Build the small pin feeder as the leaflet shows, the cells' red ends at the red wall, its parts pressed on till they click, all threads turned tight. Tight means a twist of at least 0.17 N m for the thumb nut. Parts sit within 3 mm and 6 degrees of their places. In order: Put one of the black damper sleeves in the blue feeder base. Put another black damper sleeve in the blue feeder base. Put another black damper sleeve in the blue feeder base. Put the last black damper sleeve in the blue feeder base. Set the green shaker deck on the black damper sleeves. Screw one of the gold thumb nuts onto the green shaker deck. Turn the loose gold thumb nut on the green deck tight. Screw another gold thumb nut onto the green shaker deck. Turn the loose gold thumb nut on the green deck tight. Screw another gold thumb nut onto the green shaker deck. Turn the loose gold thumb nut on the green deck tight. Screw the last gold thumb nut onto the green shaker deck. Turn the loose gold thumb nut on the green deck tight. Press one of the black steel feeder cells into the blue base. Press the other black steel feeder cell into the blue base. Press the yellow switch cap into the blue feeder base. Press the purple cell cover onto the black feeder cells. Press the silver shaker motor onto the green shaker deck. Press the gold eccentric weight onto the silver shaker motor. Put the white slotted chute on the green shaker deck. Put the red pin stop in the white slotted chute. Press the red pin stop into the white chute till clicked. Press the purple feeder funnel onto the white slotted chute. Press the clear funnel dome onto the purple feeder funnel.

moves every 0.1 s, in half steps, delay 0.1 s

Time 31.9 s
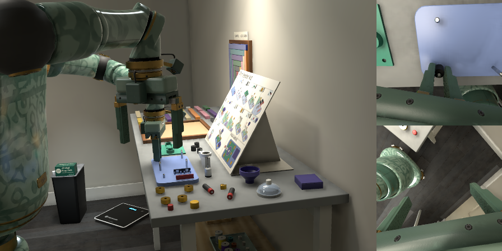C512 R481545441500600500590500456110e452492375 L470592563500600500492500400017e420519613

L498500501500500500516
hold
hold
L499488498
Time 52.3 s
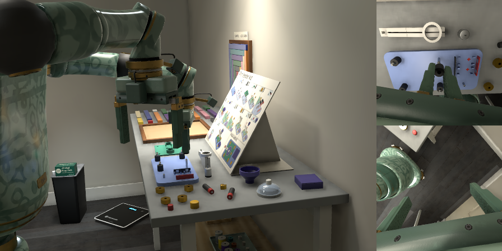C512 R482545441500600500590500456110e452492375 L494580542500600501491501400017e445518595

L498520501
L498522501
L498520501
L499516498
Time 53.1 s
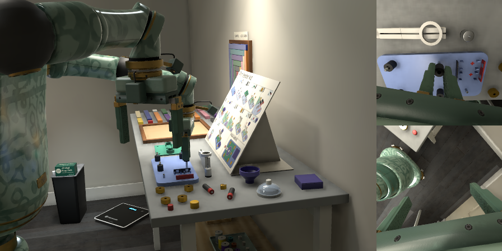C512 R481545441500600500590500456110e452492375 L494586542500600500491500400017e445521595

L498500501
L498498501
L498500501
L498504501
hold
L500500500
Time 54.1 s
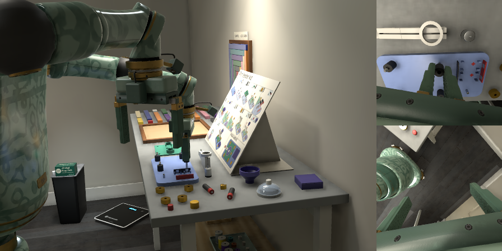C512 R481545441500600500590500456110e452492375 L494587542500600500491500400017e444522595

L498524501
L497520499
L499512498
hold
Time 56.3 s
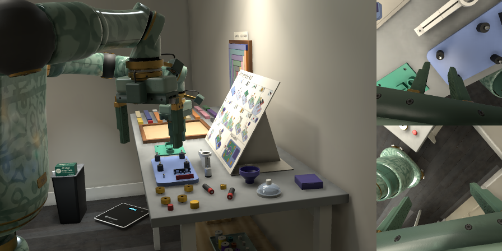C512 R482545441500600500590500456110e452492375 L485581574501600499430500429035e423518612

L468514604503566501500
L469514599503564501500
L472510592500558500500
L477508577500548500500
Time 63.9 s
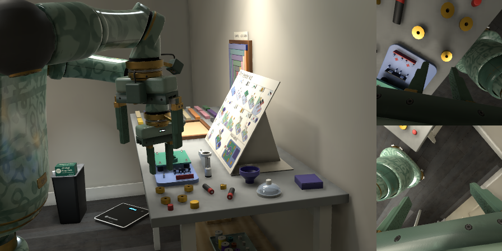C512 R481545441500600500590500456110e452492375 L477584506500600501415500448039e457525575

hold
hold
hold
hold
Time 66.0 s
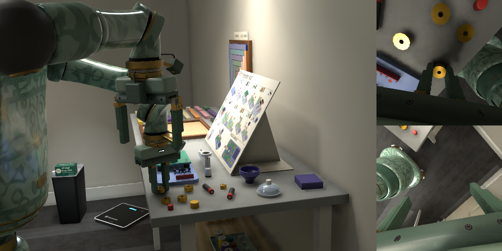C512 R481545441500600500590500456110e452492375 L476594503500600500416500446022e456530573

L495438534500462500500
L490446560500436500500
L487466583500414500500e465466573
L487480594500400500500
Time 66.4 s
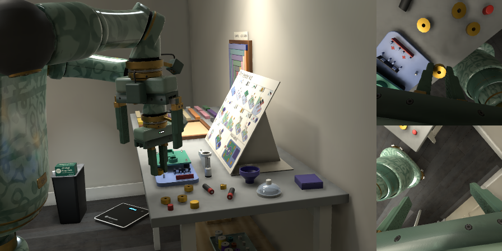C512 R481545441500600500590500456110e452492375 L475583513501600500439501420022e453521585

L487486597500396500500
L485486598500396500500
L485486598500396500500
L485486598500396500500
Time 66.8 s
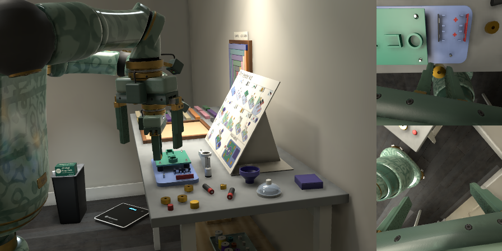C512 R481545441500600500590500456110e452492375 L473580534501600500513500401022e440514601

L484486597500398500500
L485490591500402500500
L487498583500408500500
L490506565500426500500
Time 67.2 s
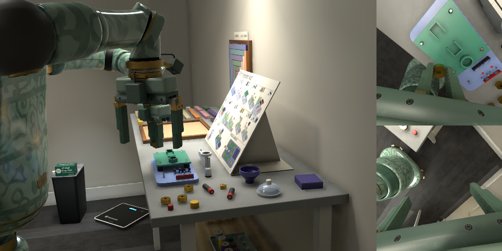C512 R481545441500600500590500456110e452492375 L470577554500600500578500438022e424510612

L494512544500448500500
L496512524501470502500
L498506508
L500500500502498499500
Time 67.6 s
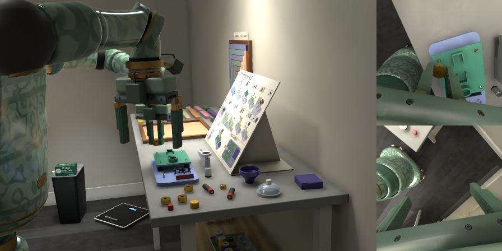C512 R481545441500600500590500456110e452492375 L469580563499600500595501468022e420510614

hold
hold
L498514501
L498528501
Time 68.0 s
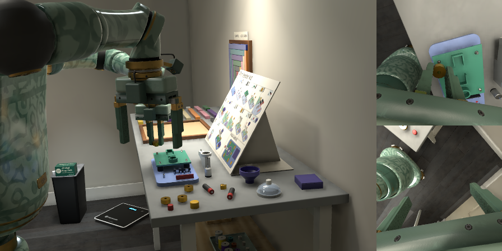C512 R481545441500600500590500456110e452492375 L470580563500600501595500468022e420511614

L498528501
L498520501500502500500
L500510500500512500500
L500502500500530500500
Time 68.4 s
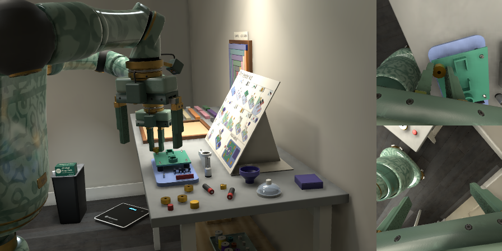C512 R481545441500600500590500456110e452492375 L469586563500600501594501466022e421512614

L500500500500566500500
L498500501500600500500
L498500501500616500500
L498500501501618502500
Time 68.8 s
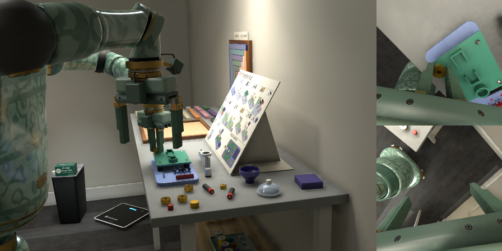C512 R481545441500600500590500456110e452492375 L469586563500600500561500421022e420513614

L498500501501618502500
L498500501501618502500
L498500501501620502500
L497502502501620502500
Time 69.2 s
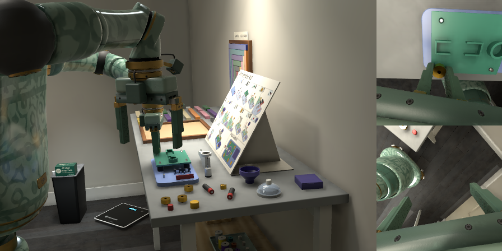C512 R481545441500600500590500456110e452492375 L470586563501600500476500403022e419515614

L498502504503618501500e502498499
L498502504503618501500
L498502504503620501500
L498502504503620501500
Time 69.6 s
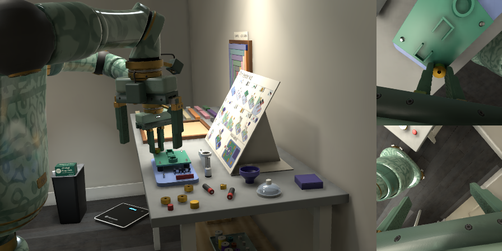C512 R481545441500600500590500456110e452492375 L469586563501600499409500458022e419515614

L499502505503618501500
L499502505504618500500
L500502504504618500500
L500502504503620501500
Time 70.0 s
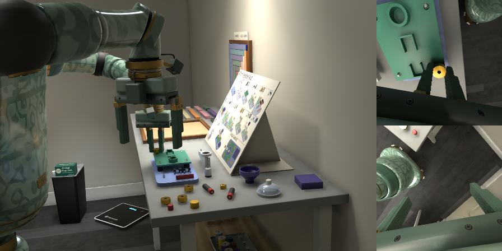C512 R481545441500600500590500456110e452492375 L469586563500600499411501545022e419516614

L500502504502620499500
L500502504502618499500
L500502504502618499500e502498499
L500502504502618499500
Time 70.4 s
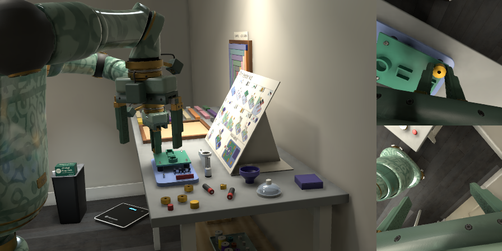C512 R481545441500600500590500456110e452492375 L469586563500600499479501598022e419517614

L502502503503618501500
L502502503502620499500
L502502503502620499500
L501502502502610499500
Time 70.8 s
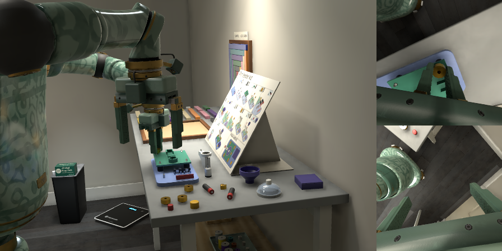C512 R481545441500600500590500456110e452492375 L469586563499600499564501577022e419518614

L501502502500568500500
L501502502502524499500
L501502502502504499500
hold
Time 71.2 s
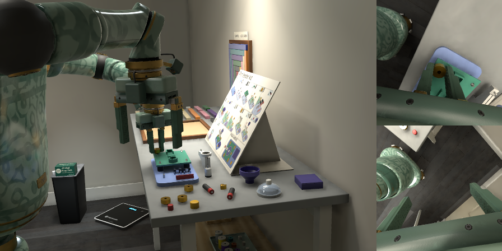C512 R481545441500600500590500456110e452492375 L469586563499600500590501544022e418518614

L501502502502498499510
L501502502502488499506
L501500502500470500500
L499498498500434500500
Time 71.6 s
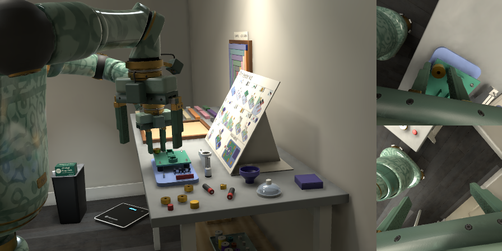C512 R481545441500600500590500456110e452492375 L470586563500600500587500550028e419519614

L499498498500400500500
L499498498499384498500
L498498501501380497500e501488502
L498498501502382499500
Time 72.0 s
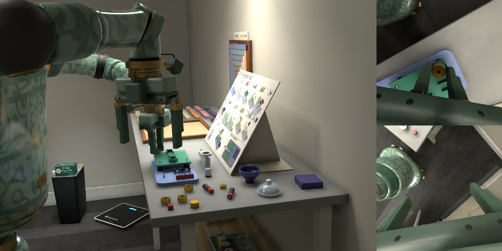C512 R481545441500600500590500456110e452492375 L469586563500600499529501596028e419517614

L499498498500382500500
L499500498499382498500
L500500500499380498500
L500498500500380500500
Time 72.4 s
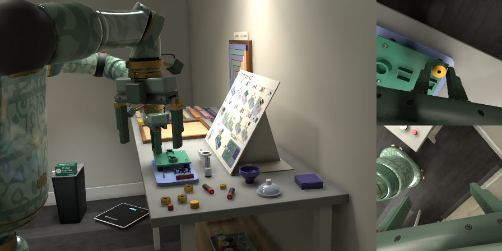C512 R481545441500600500590500456110e452492375 L469586563500600500444501583028e419516614

L500498500500382500500
L499498498499382498500
L497498499499382498500
L498500501500382500500e504490500
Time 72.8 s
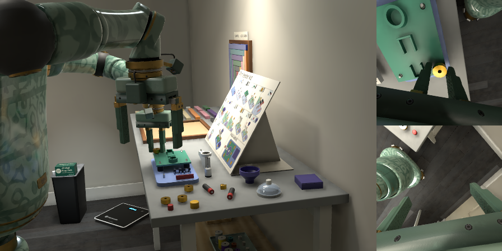C512 R481545441500600500590500456110e452492375 L469586563501600500400501507028e419516614

L500500500500382500500
L500498500500382500500
L499498498499380498500
L499498498499380498500
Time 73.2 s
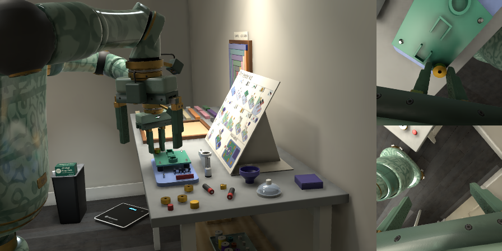C512 R481545441500600500590500456110e452492375 L470586563500600500432500427028e420514614

L497498499500382500500
L498500501500382500500
L500500500499382498500
L500498500499380498500
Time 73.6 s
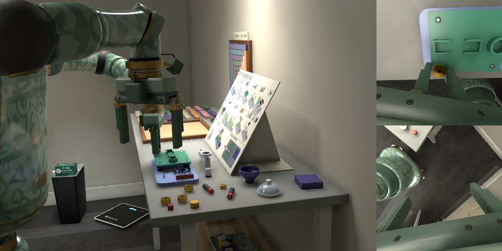C512 R481545441500600500590500456110e452492375 L469586563500600501515501401028e420514614

L497498499500380500500e503488501
L497498499500382500500
L500498500499390498500
L500500500499432498500
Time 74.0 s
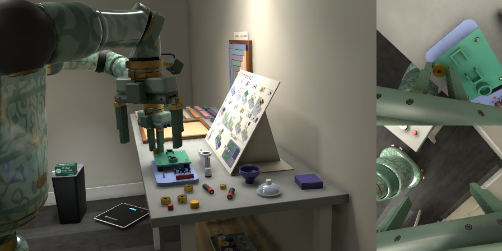C512 R481545441500600500590500456110e452492375 L469585563500600501586501449028e420512614

L500500500500476500500
L499498498
hold
L498500501500502500472
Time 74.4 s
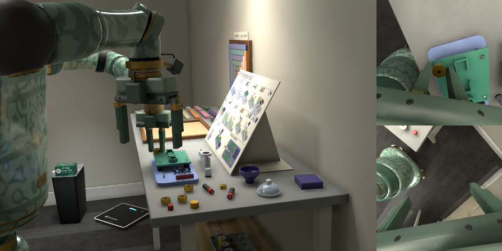C512 R481545441500600500590500456110e452492375 L469585563499600500595501468028e421512614

L498500501500512500500
L500500500500530500500
L500500500500566500500
L500500500500600500500
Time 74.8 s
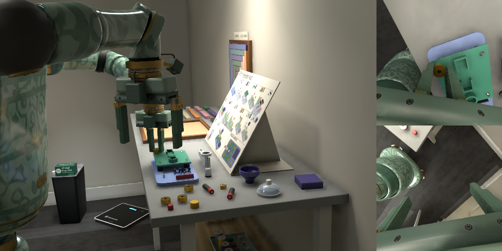C512 R481545441500600500590500456110e452492375 L469586563500600500588501452022e420513614

L500502500500616500500
L500502500501618502500
L500502500501618502500
L500502500501618502500
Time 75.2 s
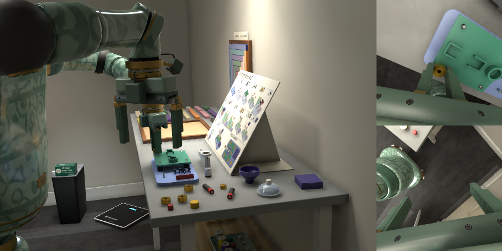C512 R481545441500600500590500456110e452492375 L469586563500600500521500402022e420514614

L500502500501620502500
L500502500500620500500e500498500
L500502500500618500500
L500502500501618502500
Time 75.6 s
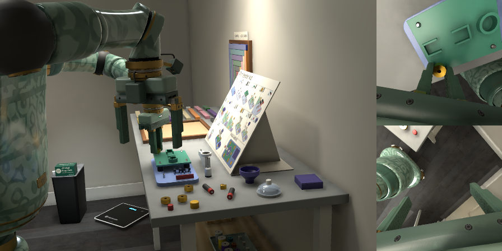C512 R481545441500600500590500456110e452492375 L469586563500600500436500423022e419514614

L500502500501620502500
L499502498500620500500
L499502498500618500500
L499502498501618502500
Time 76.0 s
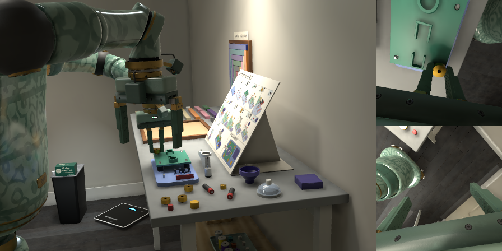C512 R481545441500600500590500456110e452492375 L469586563500600499400500502022e419516614

L499502498501618502500
L499502498501618502500
L497502499501620502500
L497502499501620502500e502500499
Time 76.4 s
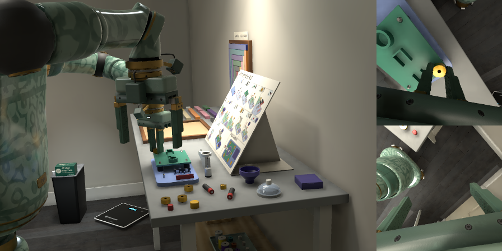C512 R481545441500600500590500456110e452492375 L469586563500600499439501579022e419517614

L497502499501618502500
L497502499501618502500
L497502499501620502500
L497502499501620502500
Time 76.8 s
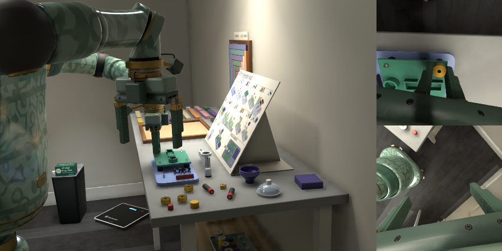C512 R481545441500600500590500456110e452492375 L469586563500600499524501597022e419517614

L498502501501618502500
L498502501501610502500
L498502501501570502500
hold
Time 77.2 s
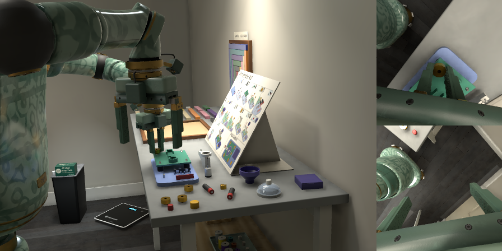C512 R481545441500600500590500456110e452492375 L469586563500600500588500548022e418519614

hold
L498502501500500500500
hold
hold
L498502501500486500510
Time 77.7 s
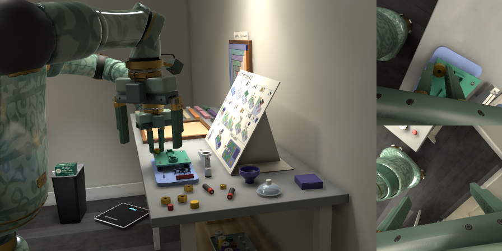C512 R481545441500600500590500456110e452492375 L469586563500600500590500544022e418519614

L498502501500468500506
L500500500500432500500e504492500
L499498498500400500500
L499498498500384500500
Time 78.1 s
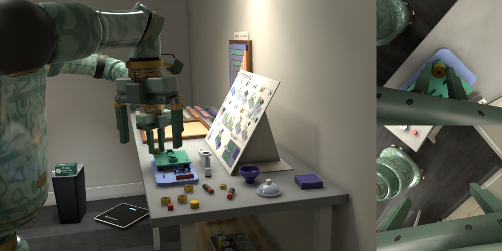C512 R481545441500600500590500456110e452492375 L469586563499600500559501581028e419518614

L498500501502382499500
L498500501501382497500
L499498498499382498500
L499498498499382498500
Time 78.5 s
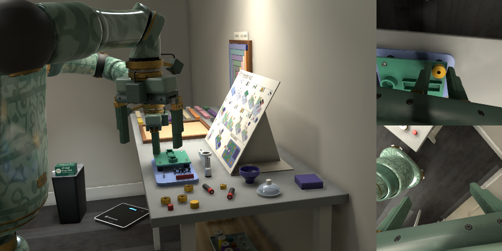C512 R481545441500600500590500456110e452492375 L469586563500600499474501597028e419517614

L500498500500382500500
L500498500500382500500e504490500
L500500500500380500500
L500500500499380498500
